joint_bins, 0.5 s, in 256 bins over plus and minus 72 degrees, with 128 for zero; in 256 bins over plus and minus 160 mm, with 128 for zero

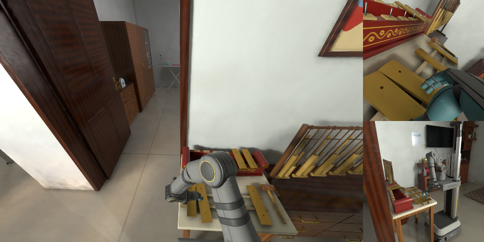R joints -14 46 28 119 110 -64 8, 378 112 59, 25 -1 -97, 4 -100 2, 63, tips 13 2 104, 18 77 106, 4 77 105. Torso joints 545. Base. Camera 29 163 817, 84 4 -55, 4 -100 0

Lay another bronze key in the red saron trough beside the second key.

128 129 128 126 128 128 127 198 128 128 128 128 128 128 128 128 128 128 128 128 128
